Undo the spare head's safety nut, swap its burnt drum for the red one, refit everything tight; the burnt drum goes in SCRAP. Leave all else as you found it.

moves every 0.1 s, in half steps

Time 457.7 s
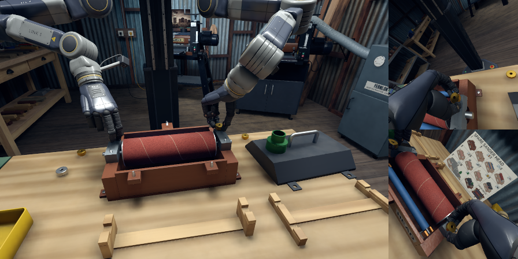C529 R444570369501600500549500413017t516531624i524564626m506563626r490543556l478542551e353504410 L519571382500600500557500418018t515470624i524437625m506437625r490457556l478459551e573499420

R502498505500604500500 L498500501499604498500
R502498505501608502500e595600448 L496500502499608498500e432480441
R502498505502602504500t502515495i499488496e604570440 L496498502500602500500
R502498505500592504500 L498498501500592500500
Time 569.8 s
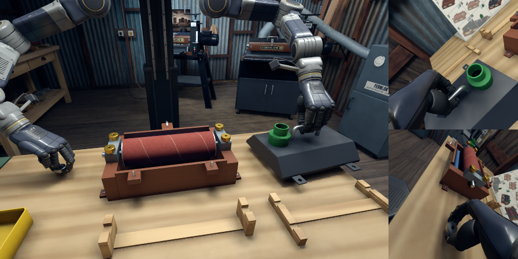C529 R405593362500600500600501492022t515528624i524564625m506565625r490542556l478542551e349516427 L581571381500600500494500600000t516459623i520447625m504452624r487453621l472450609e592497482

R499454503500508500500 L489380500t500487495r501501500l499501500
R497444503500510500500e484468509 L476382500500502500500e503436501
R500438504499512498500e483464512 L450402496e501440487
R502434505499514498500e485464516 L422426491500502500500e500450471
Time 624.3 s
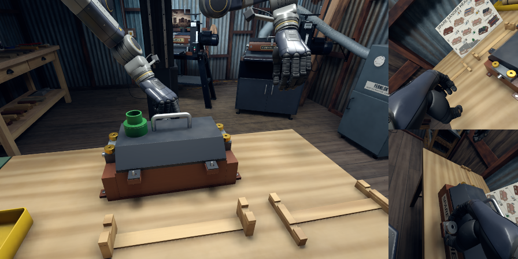C529 R477574398499600500591501459031t515524624i524570626m506571625r490543556l478542551e412463379 L560541390500600499495501600034t515477624i521429625m504429625r488428621l472426610e590473487

R498498501500434500500
R498498501500418500500
R497498499500416500500t500504500i500491499m501496500r500497510l501497509
R496498502501424502500
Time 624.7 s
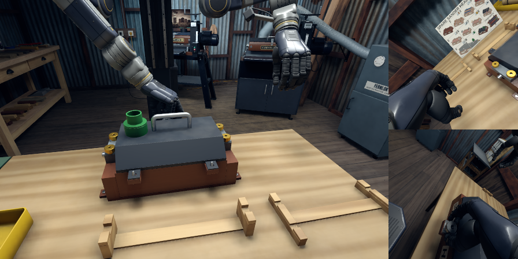C529 R477574398499600499599501515030t515525624i524568626m506571625r490542558l479541552e407461381 L560541390500600499495500600034t515477624i521429625m504429625r488428621l472426610e590473487

R496498502501442502500t500504500i500492499m500495500
R496500502500472500500t500499500i499498499m500495500
R495500504502494499500m500495500
Rm500495500
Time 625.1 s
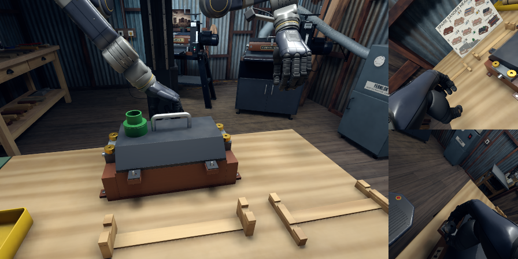C529 R478574397499600498592502540026t515525624i524567626m506566626r490540566l479539559e408462380 L561541390500600499495501600034t515477624i521429625m504429625r488428621l472426610e590473487

R495500502500508500500t500506499i499494499m500498499
R495500504500524500500t501512498i499490498m500495498r500500498l500500498
R495500504500540500500t501518495i498487497m499492496r500500497
R495500504500550500500l501500497
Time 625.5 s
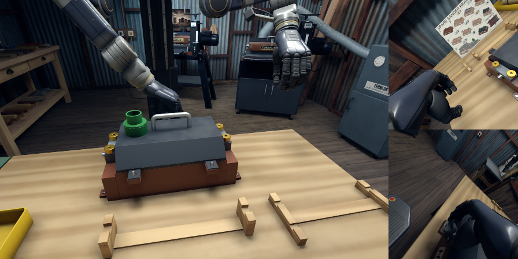C529 R477574398499600498597501525023t513527624i524565626m506565625r490540564l479539558e407461381 L560541390500600499495500600034t515477624i521429625m504429625r488428621l472426610e590473487

R495500502502552499500t504517495m499491496r500500497
R497500503502554499500m500491497r500500497l501501497
R497500503500554500500i498488496
R497498503499552498500r500500497l500500498
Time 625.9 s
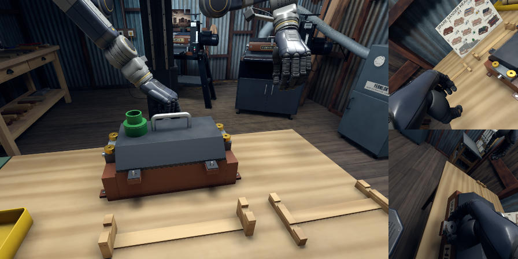C529 R477574398499600499599501486022t513528624i524565626m506565625r490540561l479540555e407462380 L560541390500600500495500600034t515477624i521429625m504429625r488428621l472426610e590473487

R497498503499552498500t505517495l500500498e491538491
R497500503500554500500m500492497r500501497l500500498e485554487
R495500504500550500500
R495498504500542500500t508518495i498489497l500501498
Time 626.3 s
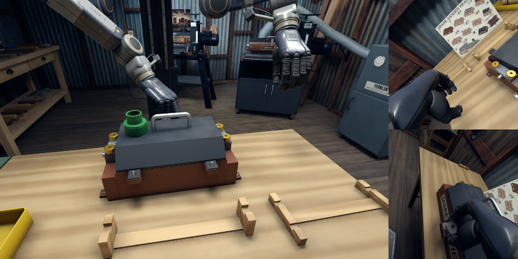C529 R477574398500600500586500450022t511528624i524564626m506565625r490541558l479540553e404472378 L560541390500600499495501600034t515477624i521429625m504429625r488428621l472426610e589474487

R496498502500530500500
R496500502498516501500t509516496m499490496r499501499
hold
hold
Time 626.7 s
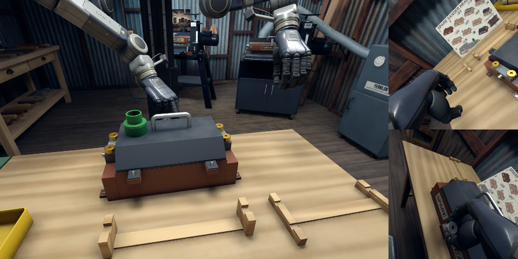C529 R478574398499600499579500438021t512528624i524563626m506566626r490541557l479541551e406476377 L560541390500600499495501600034t515477624i521429625m504429625r488428621l472426610e589474487

Rm499491497r500502499l500501500
Re482518499
Re459548501
Rt509517496e444562503
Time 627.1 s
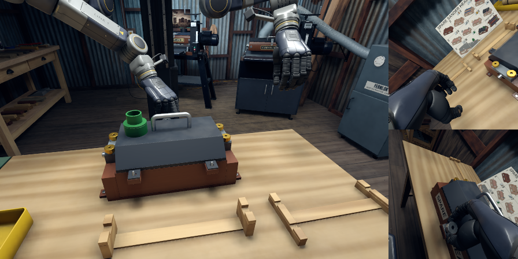C529 R478574398499600499579500439021t513528624i524563626m506566626r490543556l478542551e402481377 L560541390500600499495501600034t515477624i521429625m504429625r488428621l472426610e590473487

Re447566509
Re454570514
Re454572519
Rt509516495m500490496e454576525
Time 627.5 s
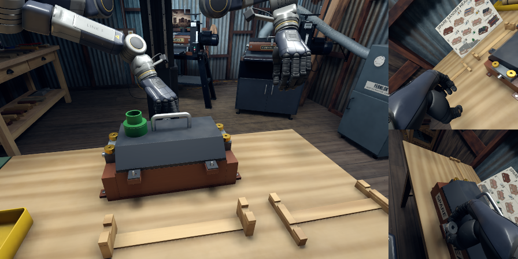C529 R477574398499600499579500439021t513529624i524564626m506567626r490543556l478542551e391496379 L560541390500600499495501600034t515477624i521429625m504429625r488428621l472426610e590473487

Re459578530
Re463578534
Re470578540
Rt509516495i497488496m499489496e474578545
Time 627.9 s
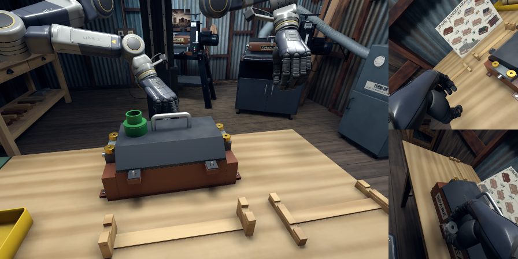C529 R477574398499600499579500438021t514529624i525564626m507567626r490543556l478542551e383513387 L560541390500600499495501600034t515477624i521429625m504429625r488428621l472426610e590473487

Re478578549
Re485578555
Re491576559
Re497572563
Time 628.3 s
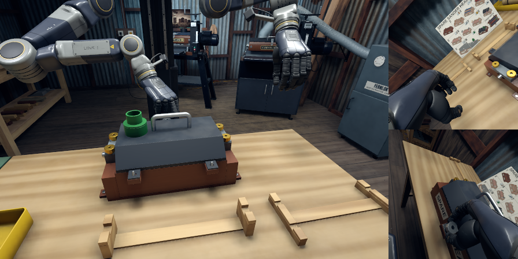C529 R477574398499600499579500439021t514529624i524564626m506566626r490543556l478542551e380530398 L560541390500600499495501600034t515477624i521429625m504429625r488428621l472426610e590474487

Rt508513496i498491497m500492497e502566563
R497500499500502500500t503505499i499496499m500497499e504542542
Rt500499500i500501500m500501500e503516516
Rt500498500i500502500m500502500
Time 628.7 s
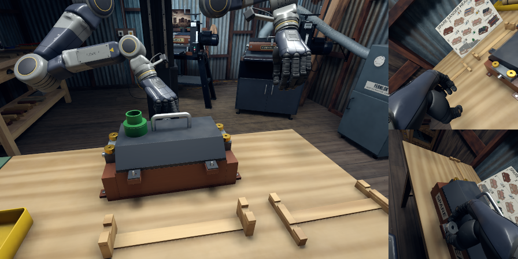C529 R477574398499600500579500438023t514528624i524565626m506567626r490543556l478542551e380539407 L560541390500600499495501600034t515477624i521429625m504429625r488428621l472426610e590473487

Rt500497500i500503500m500503500
R497502499t500496500i500504500m500504500
Rt501492500i499511499m499510499r500500503l500500502
Ri499509499m499511499r500497506l500499503
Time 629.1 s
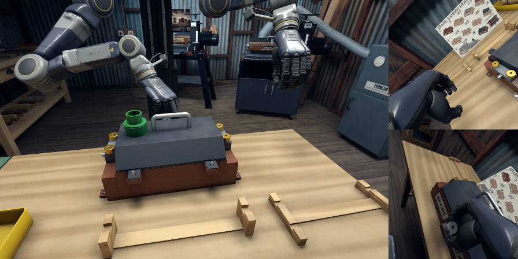C529 R477574399499600499578500438032t514523624i524571626m507569625r490543557l478542551e380539407 L560541390500600499495501600034t515477624i521429625m504429625r488428621l472426610e590473487

Ri500505499m499512499r500499504l500499503
Rm499511501r500498506l501498505
R499500494m499511501r500499505
R499486494m500511502r500498503l500500503
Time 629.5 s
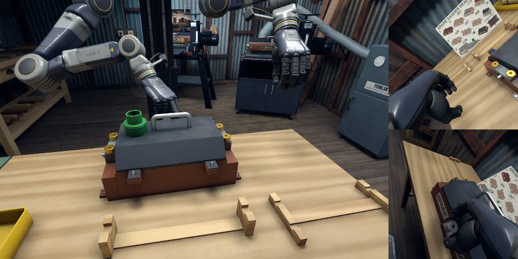C529 R477574399499600500579500438041t515518624i524576625m506573623r490540564l479540557e380539407 L560541390500600499495501600034t515477624i521429625m504429625r488428621l472426610e590473487

R499468492m500511502r500500502l500500502
R498446495500504500500m499508502
R495428498500506500500m500501501
R477426497500512500500m500493500
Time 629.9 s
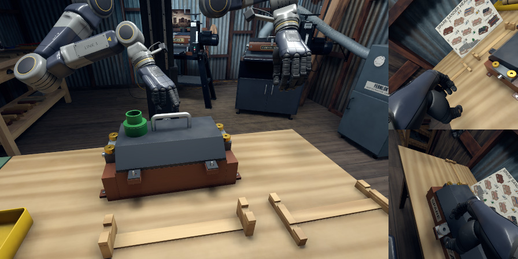C529 R477563397499600499577500436047t515518624i524576625m506584626r490540566l478540559e383538404 L560542390500600500495500600034t515477624i521429625m504429625r488428621l472426610e590473487

R453432493500516500500m500492499e488482488
R424452486500520500500m500494499e449484519
R399474480500524500500e417488559
R386486477502524499500e404490589
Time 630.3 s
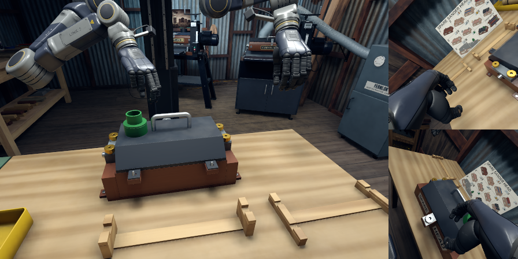C529 R461552394500600499566500425043t515518624i524576625m506576625r490540566l478540559e373535409 L560541390500600499495501600034t515477624i521429625m504429625r488428621l472426610e590473487

R386490475502524499500m500499500e411486604
R390488466500526500500
R393488458500526500500
R399488447501524502500
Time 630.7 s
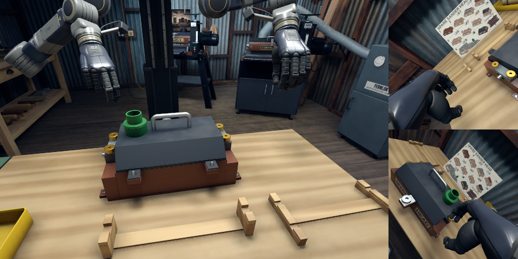C529 R437549386501600500551500414042t515518624i524576625m506575625r490540566l478540559e356532432 L560541390500600499495501600034t515477624i521429625m504429625r488428621l472426610e590474487

R408488436501522502500
R417486432500520500500e481478526
R427488436500516500500e482478513
R446490452498510501500
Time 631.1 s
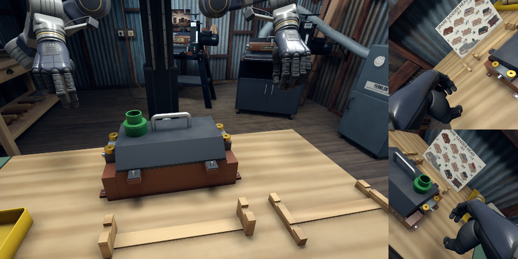C529 R419547372500600501538501407042t515518624i524576625m506575625r490540566l478540559e352528439 L560541390500600500495500600034t515477624i521429625m504429625r488428621l472426610e590474487

R465492470498506501500
R483496486
R495498498500502500500
hold
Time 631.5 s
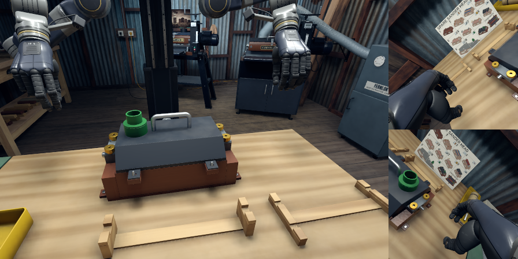C529 R414546367500600501535500406042t515518624i524576625m506575625r490540566l478540559e351527439 L560541390500600499495501600034t515477624i521429625m504429625r488428621l472426610e590474487

hold
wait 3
R502500504
hold
hold
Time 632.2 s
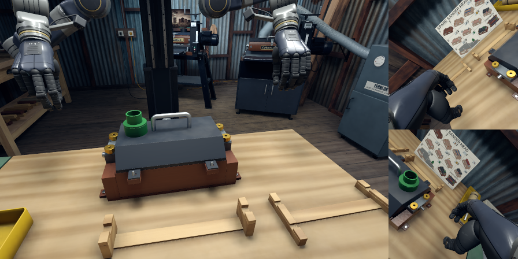C529 R414546368500600501535500406042t515518624i524576625m506575625r490540566l478540559e351527439 L560541390500600500495500600034t515477624i521429625m504429625r488428621l472426610e590474487

R499500503
hold
hold
hold
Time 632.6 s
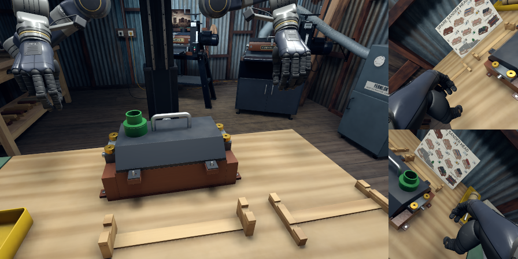C529 R414546368500600501535500406042t515518624i524576625m506575625r490540566l478540559e351527439 L560541390500600500495500600034t515477624i521429625m504429625r488428621l472426610e590474487

hold
hold
hold
hold
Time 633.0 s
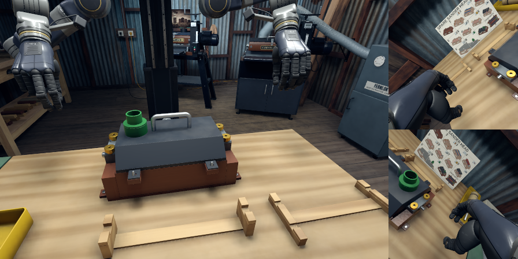C529 R414546368500600501535500406042t515518624i524576625m506575625r490540566l478540559e351527439 L560541390500600500495500600034t515477624i521429625m504429625r488428621l472426610e590474487

done
